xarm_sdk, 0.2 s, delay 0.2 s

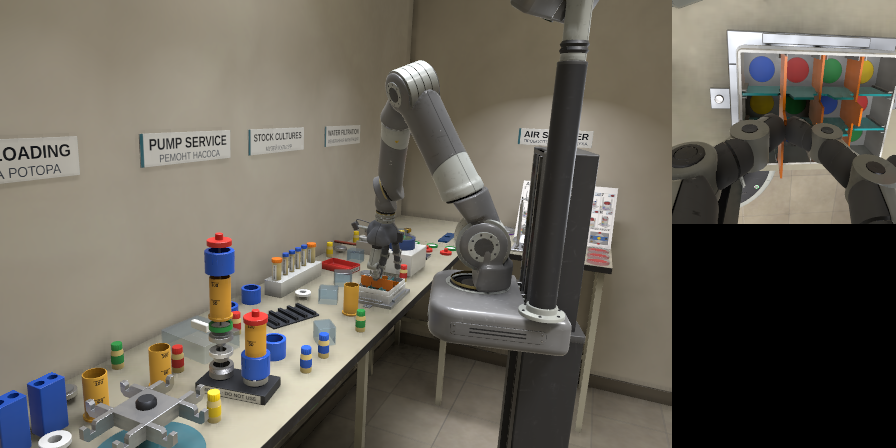R 342 -332 93, 9 -13 -99, -25 -96 10, 0, tips 0 -10 175, 30 98 176, 0 9 177, -30 99 175. Base. Camera 139 1222 595, 21 -95 -22, -97 -22 3
arm.set_servo_cartesian([341.8, -332.3, 93.5, 174.2, -6.6, -13.7])
arm.set_gripper_position(0)
arm.move_thumb(0.0, -10.3, 175.1)
arm.move_index(30.3, 97.5, 175.6)
arm.move_middle(0.0, 8.8, 177.1)
arm.move_ring(-30.3, 99.0, 175.1)
base.move(0.0, 0.0, 0.0)

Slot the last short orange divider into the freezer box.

arm.set_servo_cartesian([343.1, -332.8, 79.7, 174.3, -5.9, -13.6])
arm.move_thumb(0.0, 4.7, 167.9)
arm.move_index(30.3, 97.4, 175.6)
arm.move_middle(0.0, -14.3, 164.6)
arm.move_ring(-30.3, 98.8, 175.2)
